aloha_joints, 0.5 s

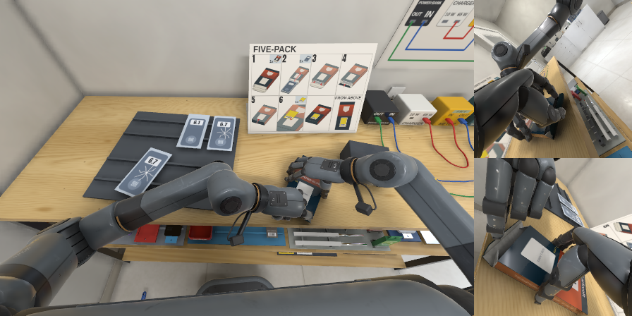R joints -22 52 9 123 -102 61 135, 393 -235 24, 12 4 -99, 60 79 10, 96, tips 17 -13 122, 29 102 125, 6 100 125, -17 101 121. L joints 31 31 -58 115 -117 42 145, 302 -171 40, 15 -41 -90, 15 91 -39, 9, tips 25 -29 123, 26 -72 124, 6 -36 73, -12 -33 68. Torso joints 637. Base. Head -4 53. Camera 124 -6 533, 60 -4 -80, -7 -100 0
[0.545, 0.541, -1.016, 2.013, -2.042, 0.725, 2.525, 0.09, 0.025, -0.029, 0.123, 0.026, -0.072, 0.124, 0.006, -0.036, 0.073, -0.012, -0.033, 0.068, -0.384, 0.907, 0.153, 2.154, -1.775, 1.058, 2.358, 1.00, 0.017, -0.013, 0.122, 0.029, 0.102, 0.125, 0.006, 0.100, 0.125, -0.017, 0.101, 0.121, 0.637, 0.000, 0.000, 0.000, -0.073, 0.921]

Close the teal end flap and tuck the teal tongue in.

[0.544, 0.539, -1.022, 1.995, -2.029, 0.718, 2.501, 0.09, 0.024, -0.029, 0.123, 0.026, -0.072, 0.124, 0.006, -0.036, 0.073, -0.013, -0.034, 0.067, -0.382, 0.908, 0.151, 2.153, -1.778, 1.058, 2.359, 0.85, 0.018, 0.005, 0.126, 0.030, 0.096, 0.126, 0.005, 0.095, 0.125, -0.019, 0.099, 0.122, 0.637, 0.000, 0.000, 0.000, -0.072, 0.920]
